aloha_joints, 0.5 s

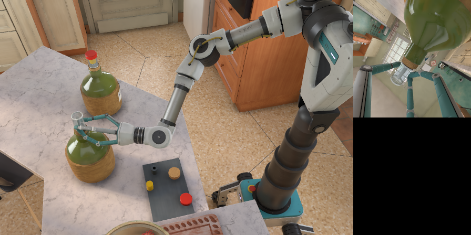R joints 67 8 -115 59 -20 -74 35, 842 -14 273, 98 -19 0, 19 98 -3, 32, tips 0 -42 198, -11 2 193, -15 1 203. Torso joints 463. Base. Camera 549 687 1137, -5 -65 -76, -100 8 0
[1.173, 0.141, -2.003, 1.038, -0.345, -1.287, 0.607, 0.19, 0.000, -0.042, 0.198, -0.011, 0.002, 0.193, -0.015, 0.001, 0.203, 0.463, 0.000, 0.000, 0.000]

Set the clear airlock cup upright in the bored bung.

[1.169, 0.136, -1.998, 1.033, -0.350, -1.286, 0.627, 0.36, 0.001, 0.012, 0.182, -0.043, -0.025, 0.166, 0.030, -0.038, 0.168, 0.463, 0.000, 0.000, 0.000]
